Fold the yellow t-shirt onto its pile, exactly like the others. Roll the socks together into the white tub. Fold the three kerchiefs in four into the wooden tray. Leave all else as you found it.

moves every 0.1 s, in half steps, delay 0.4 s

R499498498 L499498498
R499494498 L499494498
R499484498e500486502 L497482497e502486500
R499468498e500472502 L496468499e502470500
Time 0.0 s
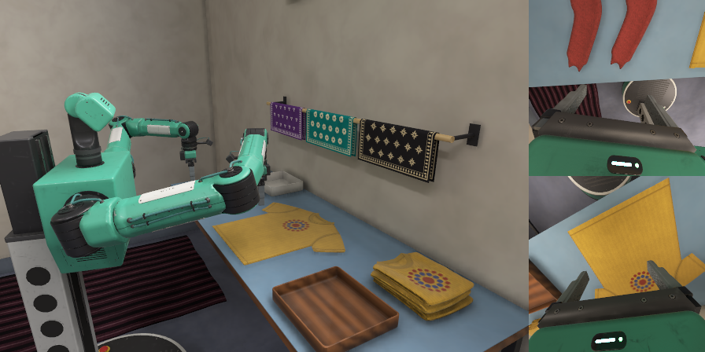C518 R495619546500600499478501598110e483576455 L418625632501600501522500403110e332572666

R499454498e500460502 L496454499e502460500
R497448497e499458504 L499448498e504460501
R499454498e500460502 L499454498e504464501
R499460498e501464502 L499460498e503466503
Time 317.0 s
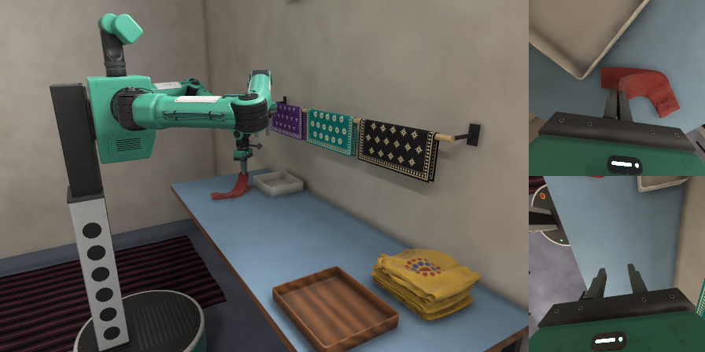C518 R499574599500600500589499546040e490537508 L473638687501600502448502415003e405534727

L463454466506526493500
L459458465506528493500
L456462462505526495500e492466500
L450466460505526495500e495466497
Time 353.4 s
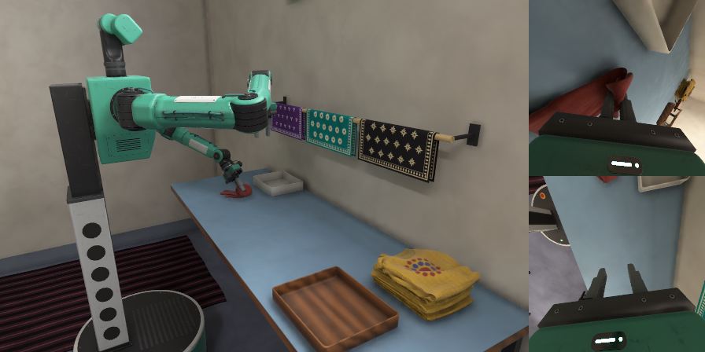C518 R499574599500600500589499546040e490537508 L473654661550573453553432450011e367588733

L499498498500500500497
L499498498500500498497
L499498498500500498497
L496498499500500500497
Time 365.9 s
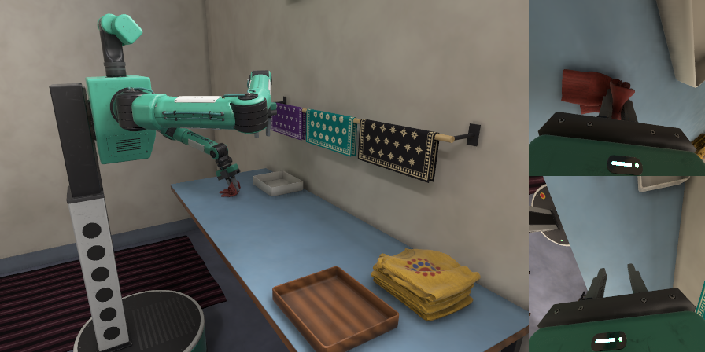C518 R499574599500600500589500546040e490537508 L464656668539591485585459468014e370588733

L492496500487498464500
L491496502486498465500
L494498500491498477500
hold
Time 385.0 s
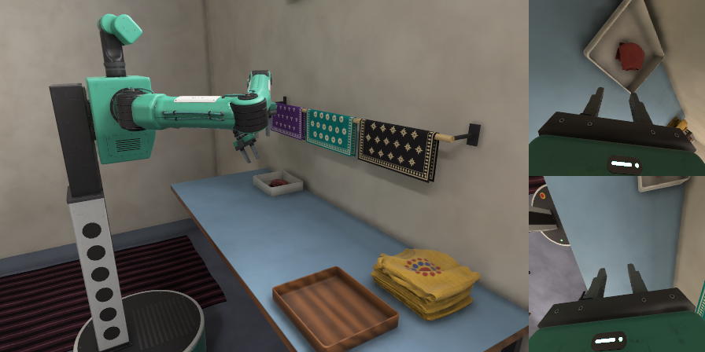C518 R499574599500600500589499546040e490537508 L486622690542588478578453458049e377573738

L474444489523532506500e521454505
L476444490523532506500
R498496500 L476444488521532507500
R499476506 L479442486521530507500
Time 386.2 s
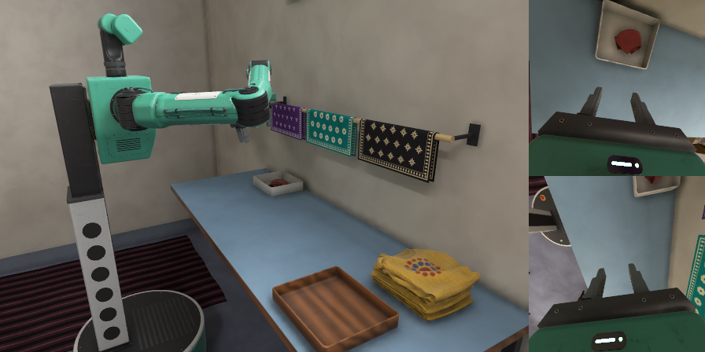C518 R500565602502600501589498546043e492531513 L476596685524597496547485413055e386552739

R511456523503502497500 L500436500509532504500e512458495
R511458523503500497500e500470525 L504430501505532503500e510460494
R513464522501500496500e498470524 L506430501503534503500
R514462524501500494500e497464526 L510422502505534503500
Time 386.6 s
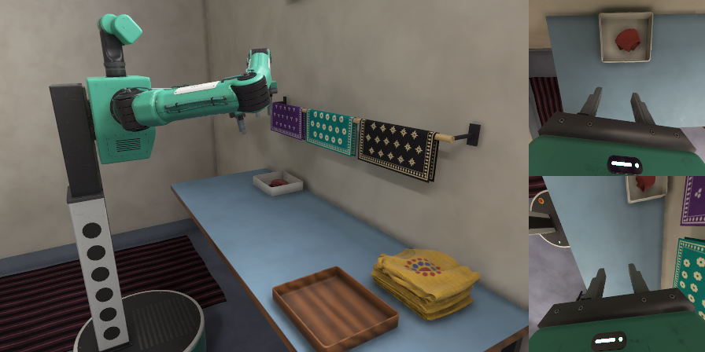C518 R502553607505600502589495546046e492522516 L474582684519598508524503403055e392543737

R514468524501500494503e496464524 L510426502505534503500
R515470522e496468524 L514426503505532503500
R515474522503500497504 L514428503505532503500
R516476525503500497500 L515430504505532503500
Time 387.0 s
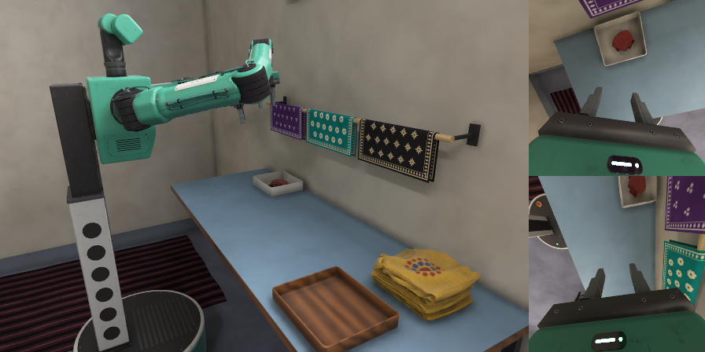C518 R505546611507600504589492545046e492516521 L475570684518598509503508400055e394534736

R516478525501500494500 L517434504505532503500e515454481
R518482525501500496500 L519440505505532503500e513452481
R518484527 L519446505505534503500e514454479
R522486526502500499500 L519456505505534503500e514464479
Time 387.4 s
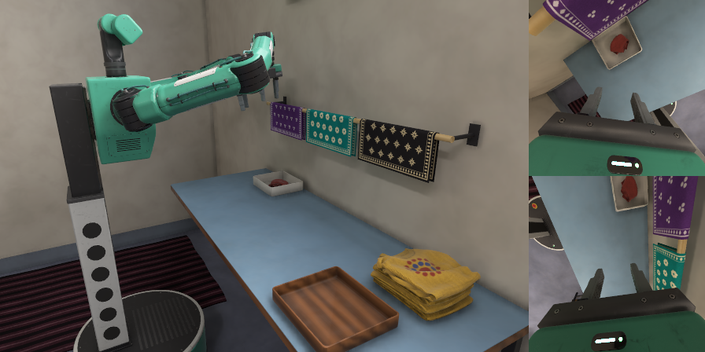C518 R509539617510599505589489545050e491510526 L478553685517598508475512404055e396526733

R524486529500500498503 L521464507505532503500
R526488527500500498500 L525472508506528501500
R527488530 L527478509504526501500
R531488531500500498500 L531482510504524501500
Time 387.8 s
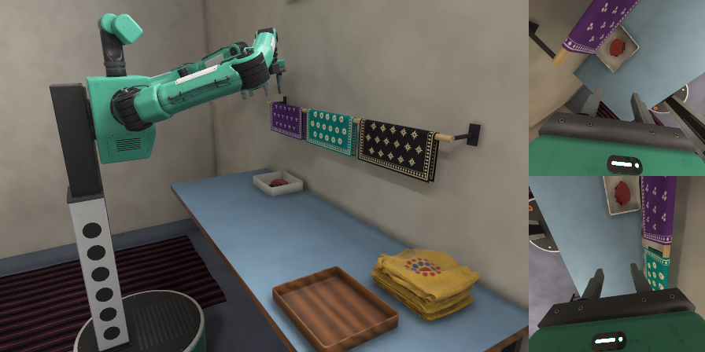C518 R513535622512599506588487545050e491507532 L483541686516598508452514413055e399516730

R533488531501500496500 L536482513504522501500
R535490532 L541484517504522501500
R537492532 L545484518504524501500
R537494534502500499500 L549486519504524499500
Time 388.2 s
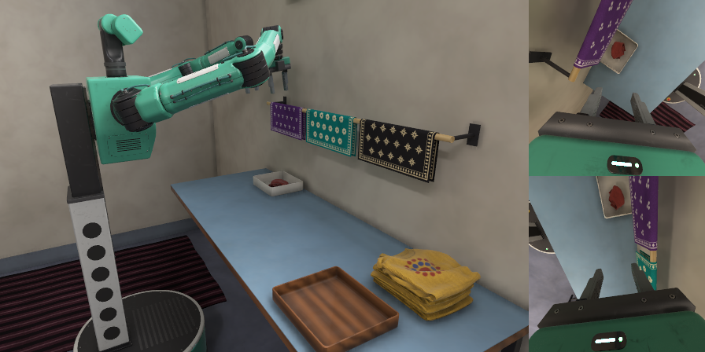C518 R519533628513599506588486545053e491506539 L488535688515599508434516426055e402512726

R539494535503500497503 L552488522504522499500
R539494533 L554492522504522501500
R537494532 L551494519506522501500
R522496518 L530496512504514499500
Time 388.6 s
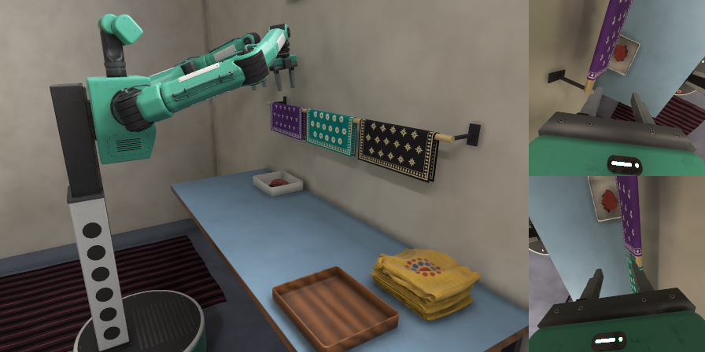C518 R527531635514599506588485545053e490505548 L497531691515599507422516439055e408510720

R507498506 L509496504
hold
hold
hold
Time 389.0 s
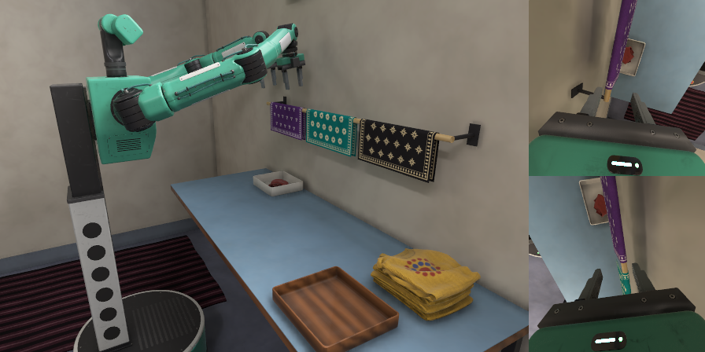C518 R535530642515599507588484545056e489504559 L507530695515599507414516451055e415509711

hold
L498502500
hold
hold
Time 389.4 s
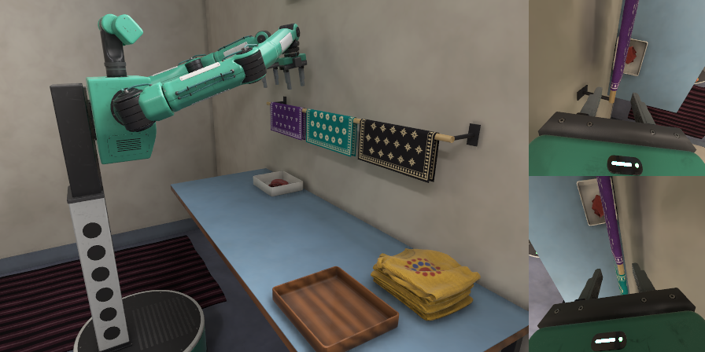C518 R537530644515599508588483545056e488504560 L510530696515598508412517455055e416509710

hold
R501518504500500500494 L500518506500500502495e503506495
R505540512500500502489 L503538511500500502490
R507552514497500503500 L505548514499500504500
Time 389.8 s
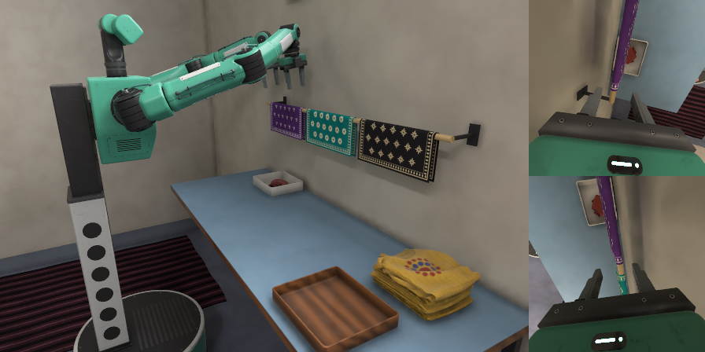C518 R537530644515599508588483545056e488504560 L510530696515598508412517455055e416509710

R507548514497500503495 L505546514497500503495
R504542509 L504542509
R501538504500500502500 L500534506500500502500
R500534502 L500532502
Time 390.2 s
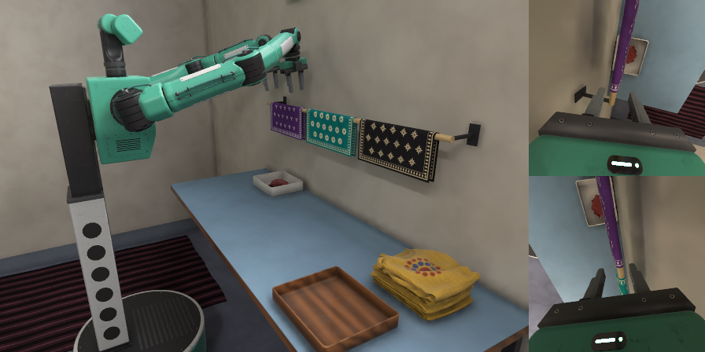C518 R538534645514599507588484545045e489506561 L511534697515599508412517455045e416510711

R502530500500500500497 L500530500
R502530500 L500530500
R502528500 L500528500500500500496
R500522502 L500524500
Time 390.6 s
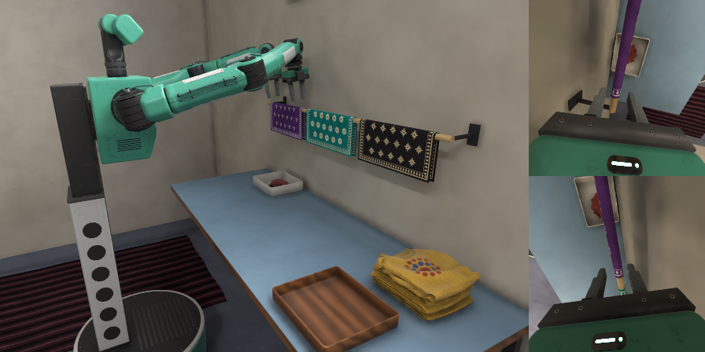C518 R540545647512599506588487545040e490511564 L513544700512599506412514455040e416515712

R498518500 L500518500
R496510499 L498510500
hold
L496498499
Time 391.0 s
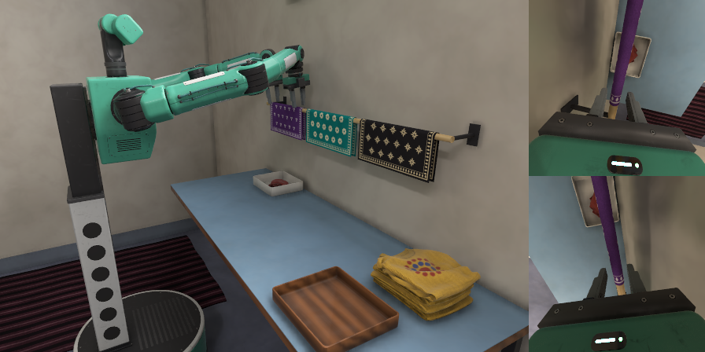C518 R541551648512599506588487545037e491515564 L513551700512599507412514455036e417519713

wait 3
R497498497 L496498499
hold
L494496499
hold
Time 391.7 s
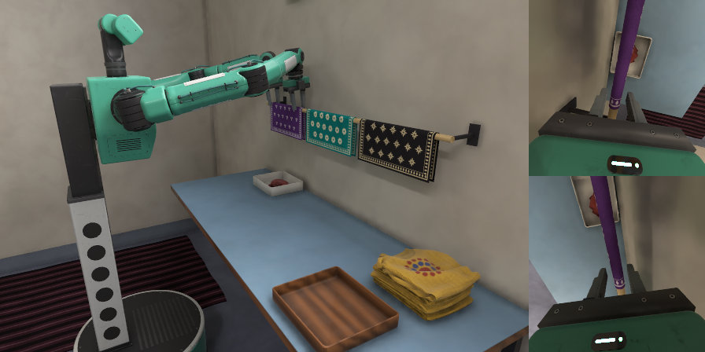C518 R541553648512599506588487545037e491516563 L514553700512599507412514455036e417520713

hold
hold
R497498497500500500497 L498498500500500500497
hold
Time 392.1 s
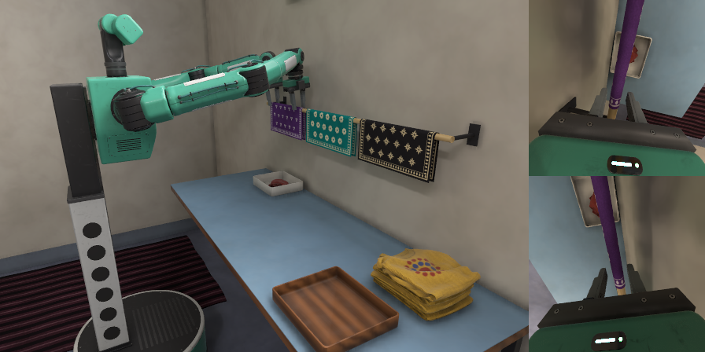C518 R541553648512599506588487545037e491516563 L513553700512599507412514455036e417520713

L496498499500500500497
R498498500500500500497
L496498499500500500497
R496498499500500500497
hold
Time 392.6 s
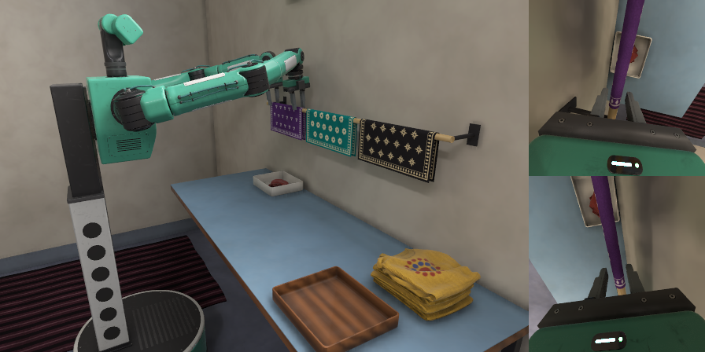C518 R541553648512599506588487545034e491516563 L513552700512599507412514455033e417520713

hold
R498498500500500500497 L496498499500500498497
hold
R496498499500500500497 L498498500500500500497
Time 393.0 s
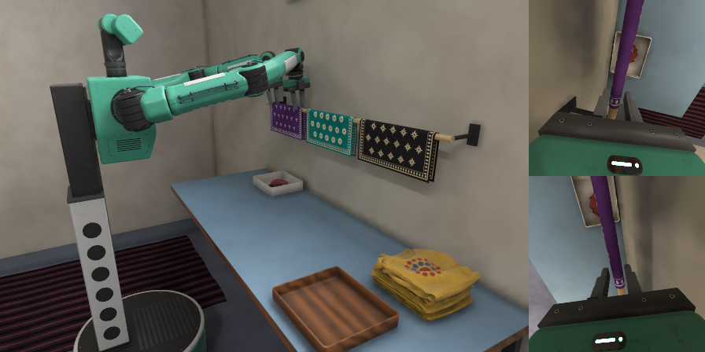C518 R541553648512599506588487545028e491516563 L513552700512599506412513455027e417520713

hold
R497498497500500500497 L497498497500500500497
hold
R496498499500500498497
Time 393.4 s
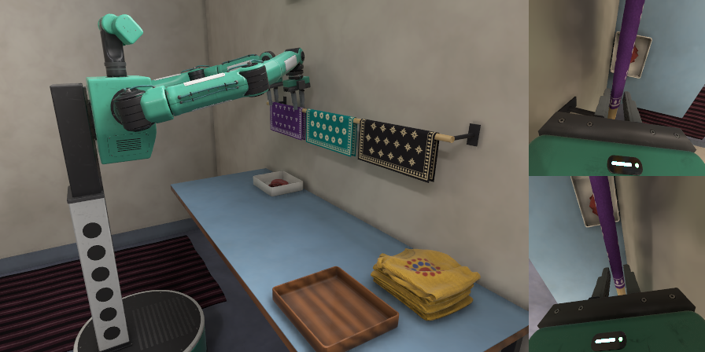C518 R541553648512599506588487545025e491516563 L513552700512599507412514455024e416520714

hold
hold
R497500497500500502497
hold
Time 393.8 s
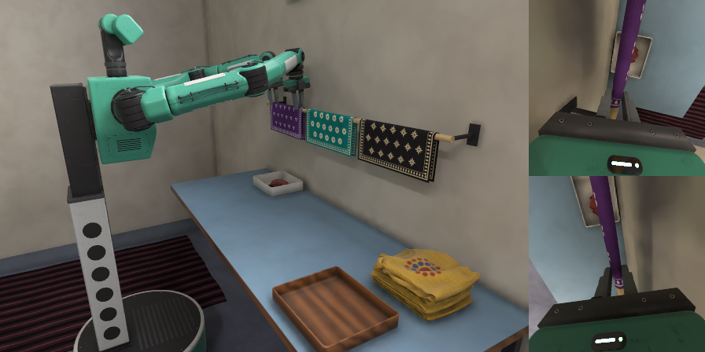C518 R541553648512599506588487545019e491516563 L514552701512599507412514455020e417520713

R496502499500500500497
hold
R497504497500500500497
hold
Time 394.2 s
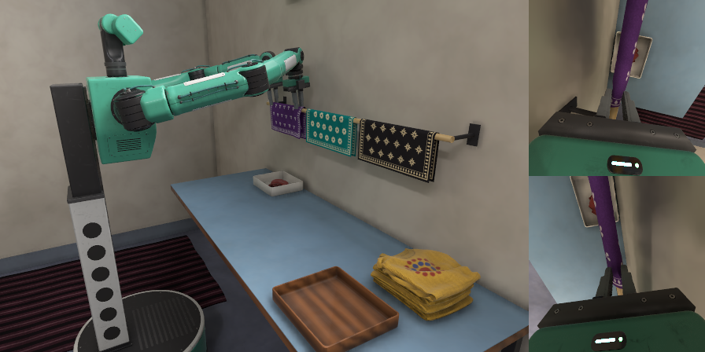C518 R541553648512599506588486545016e491516563 L514552701513599507412514455020e417520713

R499506498500500502497
hold
R498508500500500500497
R496508499500500500500
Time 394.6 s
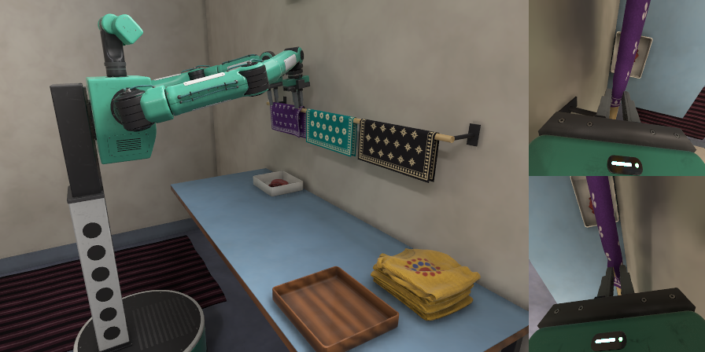C518 R541552648513599506588486545012e491515563 L514552701513599507412514455020e417520713

R499510498500500502497
hold
R498510500
R498510500500500500500
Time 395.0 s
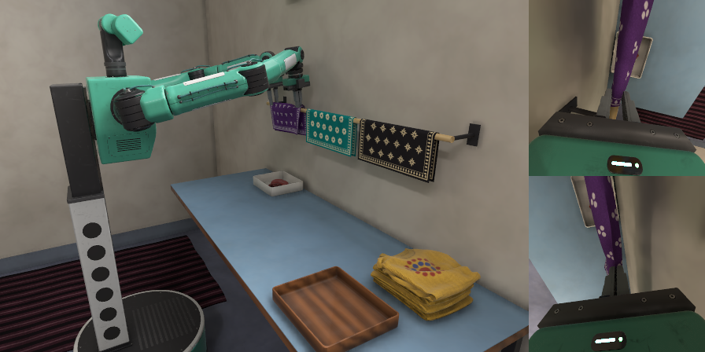C518 R541552648513599506588486545002e491515563 L514552701513599507412514455020e417520713

hold
hold
R498508500
hold
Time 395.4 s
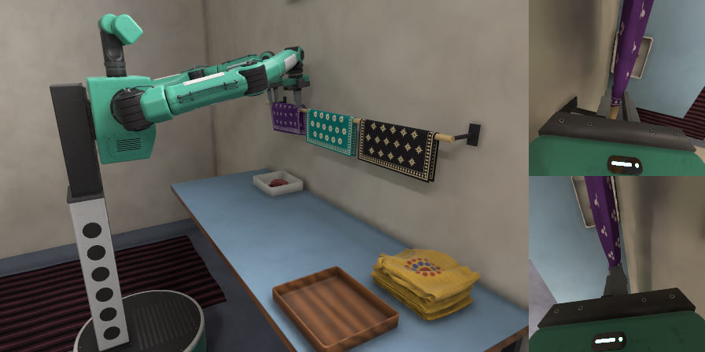C518 R540552648512599506588486545000e491515563 L514552701513599507412515455020e417520713

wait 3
R498500500
R498494500
R498488500
R497482497
R495482497
R496486499
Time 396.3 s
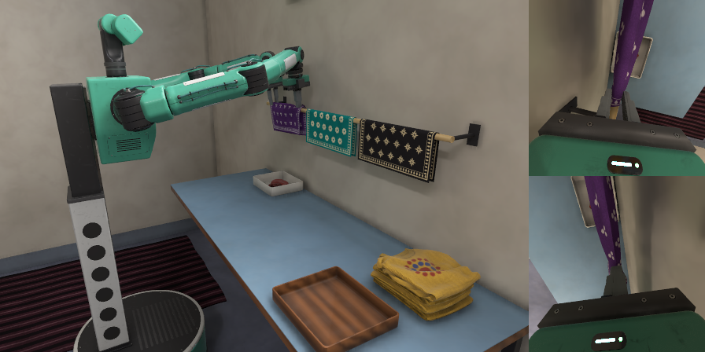C518 R541552648512599506588486545000e491515563 L514552701513599507412514455020e417520713

R496490499
hold
hold
hold
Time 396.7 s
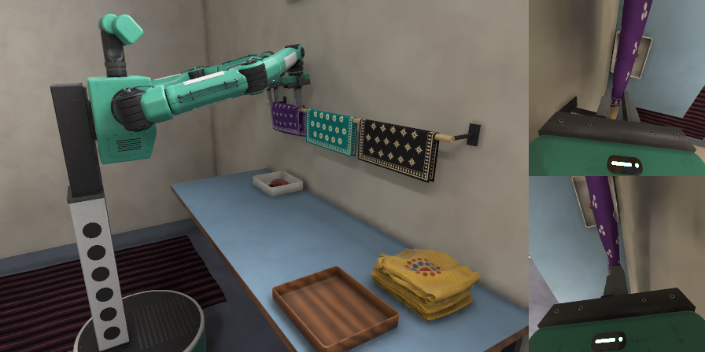C518 R541550648512599506588487545000e490514564 L514552701512599507412514455020e417520713

hold
hold
hold
R495496497500500500518 L497498497500500500510
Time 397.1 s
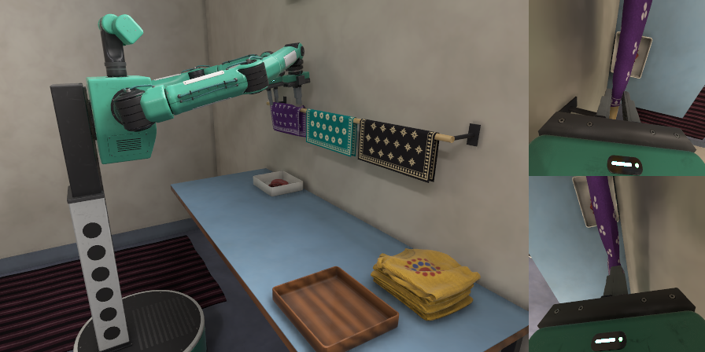C518 R541548648512599506588487545000e490513564 L514552701513599507412514455020e417520713

R491494496500500500540 L496498499500500500522
R491496496 L496500499
R495504497500500500520 L498502500500500500506
R500520500 L500510500e506500491
R504534501 L500516500
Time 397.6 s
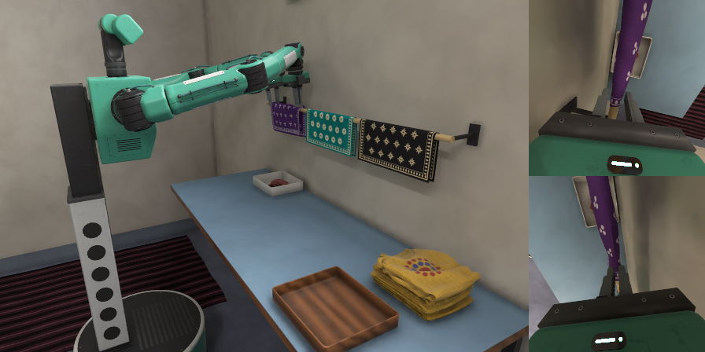C518 R540548648512599506588487545008e490513564 L514552700512599507412514455029e417520713

R503544503 L500520502
R502548500500500500497 L500524500498500500497
R502540500 L500522500
R502528500500500500497 L498516500500500500497
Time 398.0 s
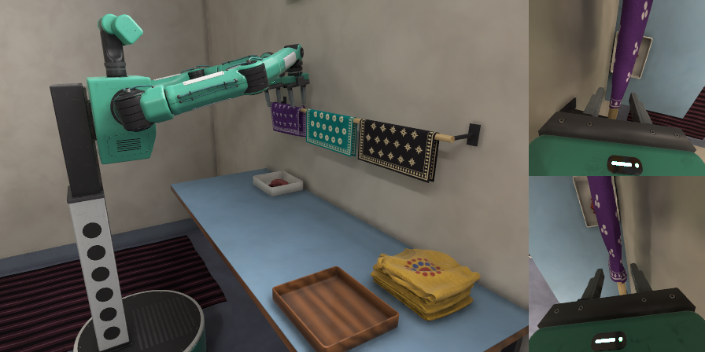C518 R540551647512599506588487545050e491514563 L514554701512599507412514455048e417520713

R498514500
hold
hold
hold
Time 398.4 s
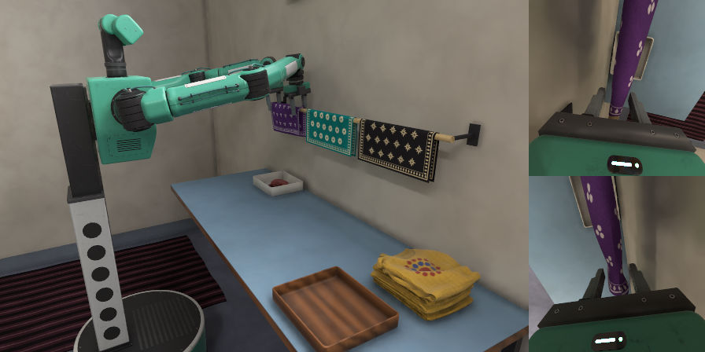C518 R541560648512599506588487545044e492519563 L515559701512599506412514455042e417523714

R498498500500500498497 L498498500500500500497
hold
R497498497500500500497 L497500497500500500497
hold
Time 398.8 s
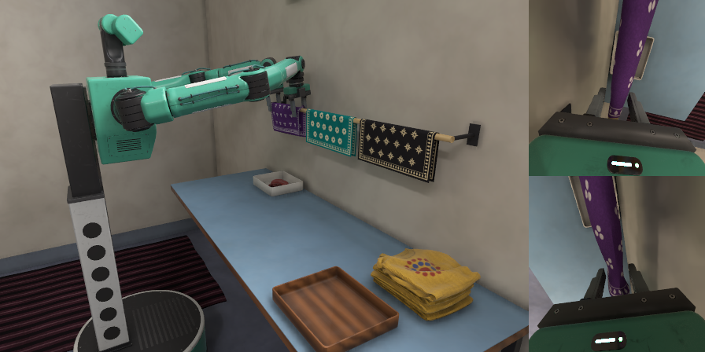C518 R541561648512599506588487545044e492520563 L514560701512599506412514455042e417523714

R496498499500500500497 L496498499500500500497
R498498500
R498498500500500500497 L498498500500500500497
hold
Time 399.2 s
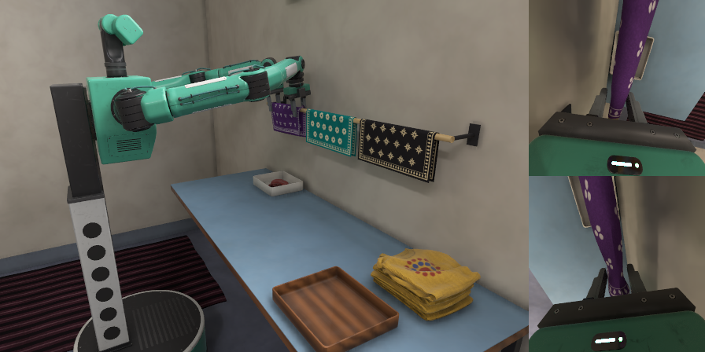C518 R541561648512599506588486545038e492520563 L515560701512599506412514455036e417523714

R496498499500500500497
L496498499500500500497
R496498499500500500497
L496498499500500498497
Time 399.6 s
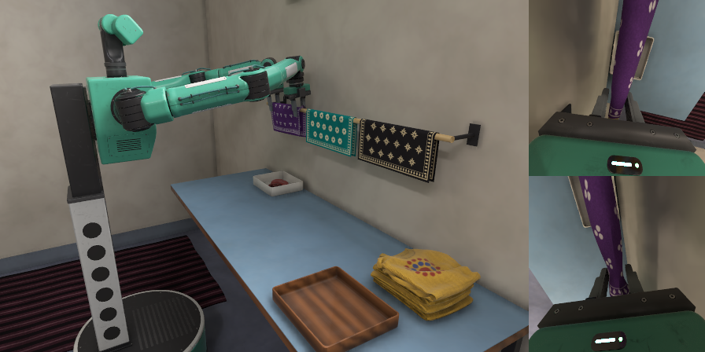C518 R541561648512599506588487545032e492520563 L515560701512599506412513455030e417523714

R498498500500500500497
L496498499500500500497
R497498497500500500497
L497498497500500500497
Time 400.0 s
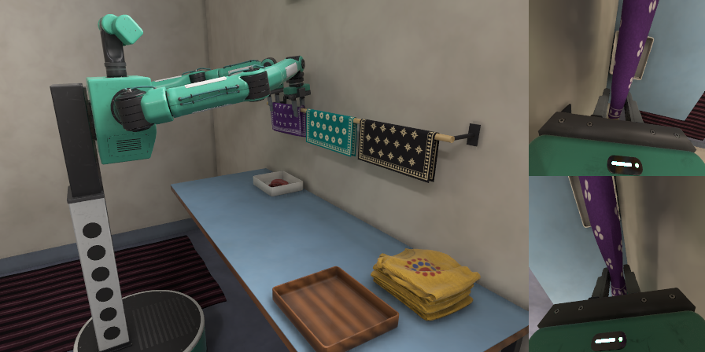C518 R541561648512599506588487545026e492520563 L515560701512599506412513455024e417523714

R495496497500500500497
hold
hold
hold
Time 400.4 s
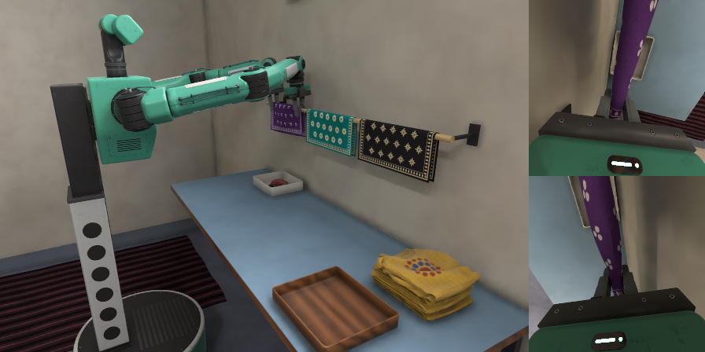C518 R542561648512599506588487545020e492520563 L515560701512599506412514455020e417523714

hold
L496496499
hold
hold
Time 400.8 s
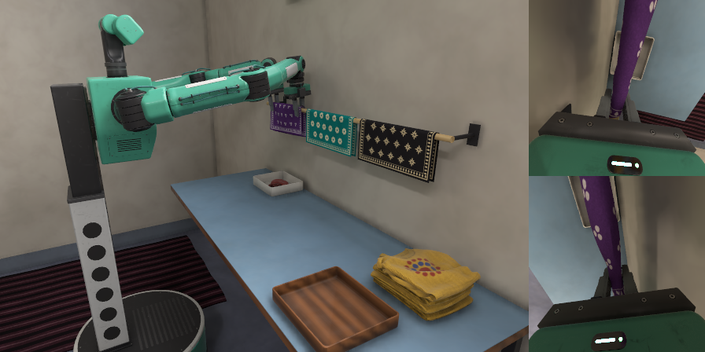C518 R542561648512599506588487545020e492520563 L515560701512599506412514455020e417523714

hold
hold
hold
hold
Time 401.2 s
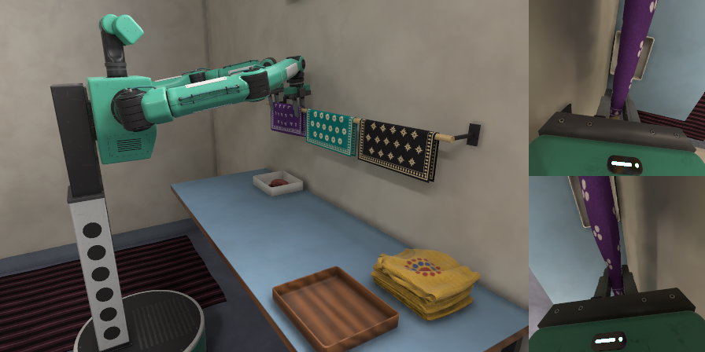C518 R542561648512599506588487545020e492520563 L515560701512599506412514455020e417523714

hold
R495490497 L497492497
R493486496 L495486497
R493480496 L495482497
R493478496 L495480497
R493478496 L495480497
R493480496 L494480499
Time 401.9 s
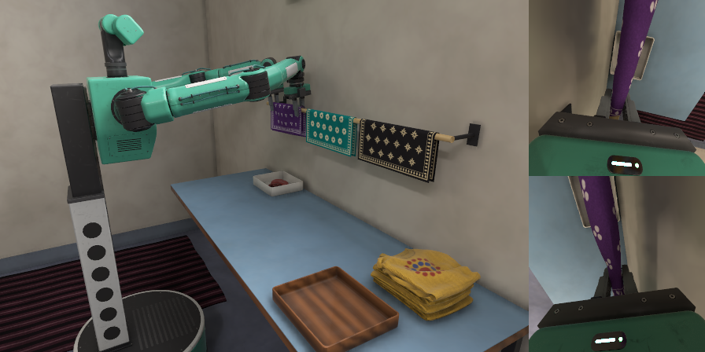C518 R542561648512599506588487545020e492520563 L515560701512599506412514455020e417523714

R493482496 L494482499
R493482496 L494482499
R492486498
hold
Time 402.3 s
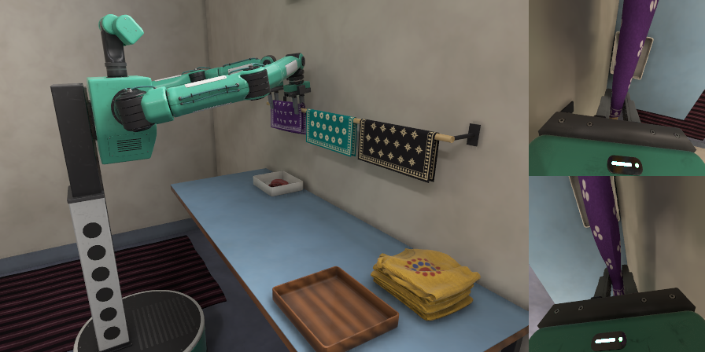C518 R541558648512599506589487545020e492518563 L514557701512599506412514455020e416522714

hold
hold
hold
hold
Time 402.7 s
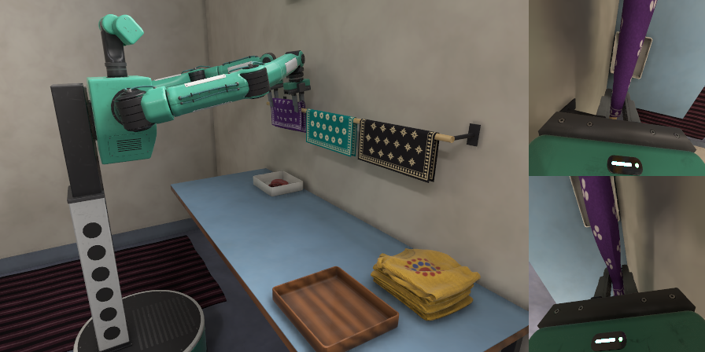C518 R541556648512599506589487545020e491517563 L514554701512599506412514455020e416521714

hold
hold
R492492498 L496492499
R492488498 L495490497
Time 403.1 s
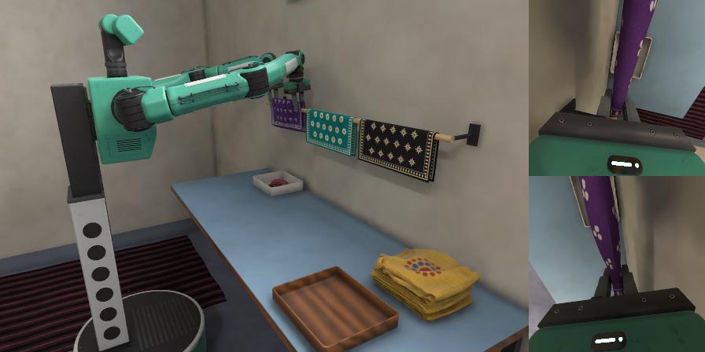C518 R541556648512599506588487545020e491517563 L514554701512599506412514455020e416521713

R492486498 L495488497
R492486498 L494488499
R492486498 L494488499
R493486496 L494488499
R493488496 L496490499
R492488498 L497490497500500500497
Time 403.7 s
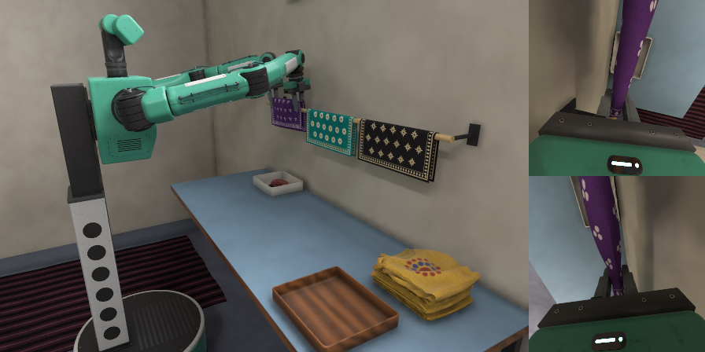C518 R541555648512599506588487545020e491517563 L514554701512599506412514455020e416520713

R494492499500500500497 L497494497
R496494499 L496494499500500500497
R499496498500500500497 L496494499
R496494499 L496494499500500500497
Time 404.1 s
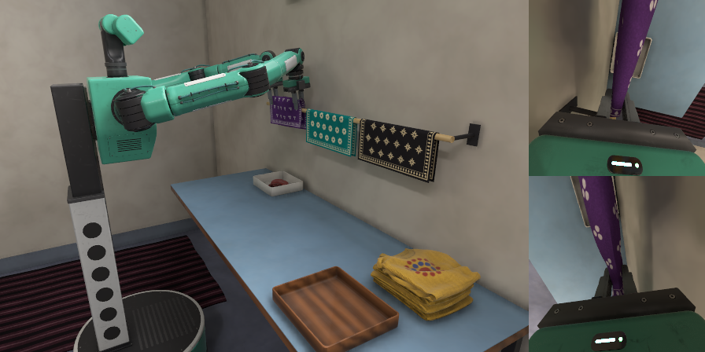C518 R541553648512599506588486545018e491516563 L514552701512599506412514455018e416519713

R496492499500500500497 L496494499
R496492499 L497492497500500500497
R497494497500500500497 L497492497
R497494497 L496494499500500500497
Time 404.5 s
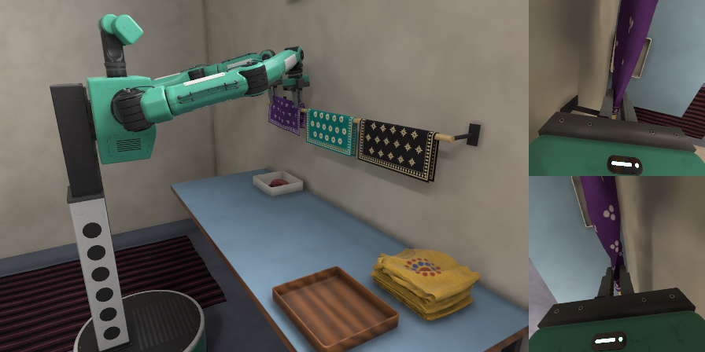C518 R540552647512599506588486545012e491515563 L513550700512599506412514455013e417519713

L496496499
hold
hold
R496498499
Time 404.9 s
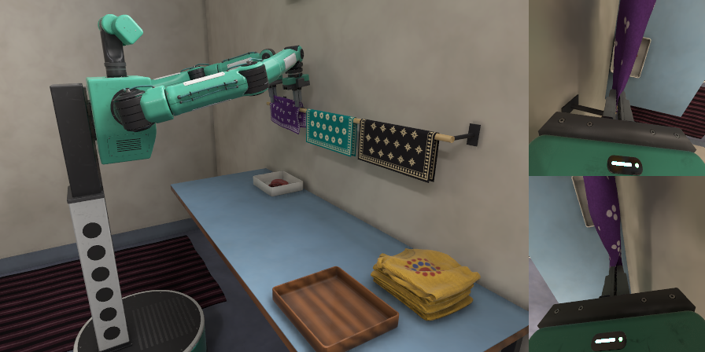C518 R540551647512599506588487545002e491515563 L513549700512599506412514455005e417519712

L496498499500500500508
hold
hold
hold
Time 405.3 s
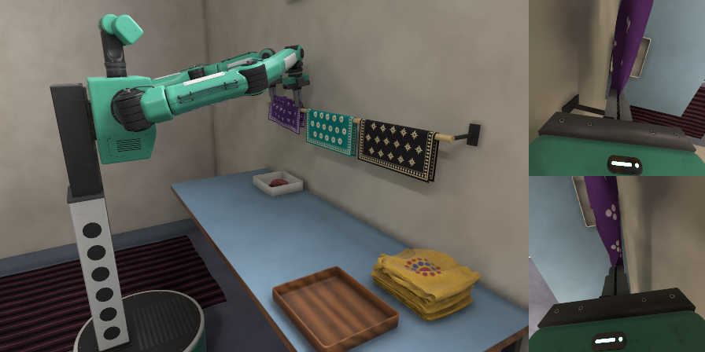C518 R540551647512599506588487545002e491515563 L513549700512599506412513455002e417518712

hold
hold
R496494499 L497496497500500500490
R496490499 L497492497
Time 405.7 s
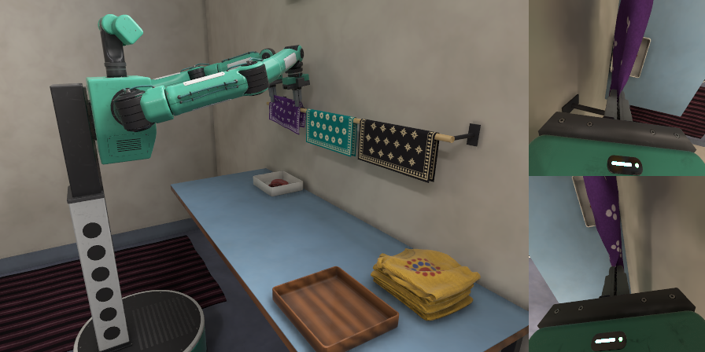C518 R540551647512599506588487545002e491515563 L513549700512599506412513455002e417518712

R494486499 L495486497
R495480497 L494480499
R493470496 L492470498
R493466496 L493466496
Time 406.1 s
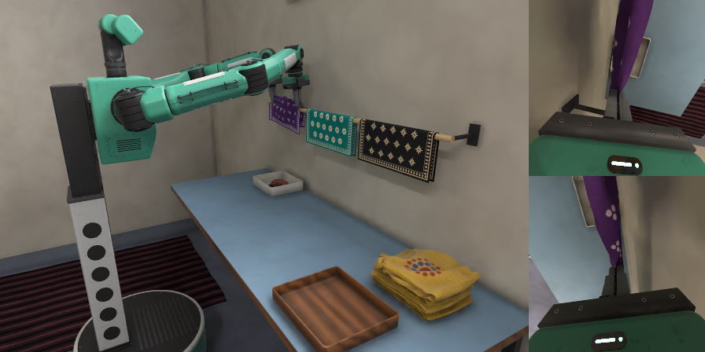C518 R540550647512599506588487545002e491515563 L513549700512599506412513455002e417518712

R493476496 L495476497
hold
R498498500
hold
